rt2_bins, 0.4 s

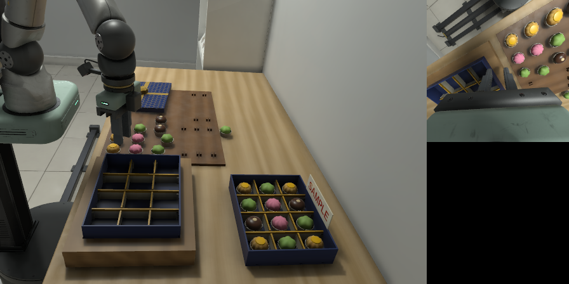R 370 -326 107, 0 0 -100, 39 92 0, 26. Base. Camera 489 -1022 528, 12 84 -52, 99 -9 8

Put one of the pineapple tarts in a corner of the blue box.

0 105 169 107 127 128 72 196 128 128 128
